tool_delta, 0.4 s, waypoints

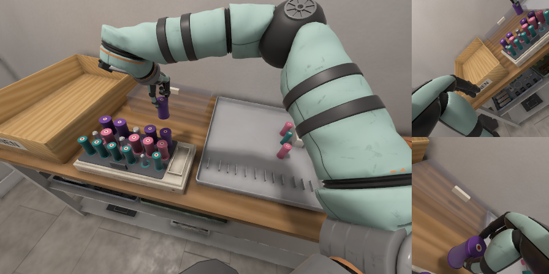R -108 302 419, 0 100 0, 45 0 89, 20, tips 12 17 105, 12 62 105, 6 37 53. L -537 204 24, 0 100 0, -6 0 -100, 81, tips 13 10 103, 18 -89 104, 3 -90 105. Base. Head -27 37. Camera 1298, 7 73 68, 100 -10 0

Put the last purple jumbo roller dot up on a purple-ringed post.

R566428510499500497485t500512498i501488498m500500500 L500500500500500500500 B500500500
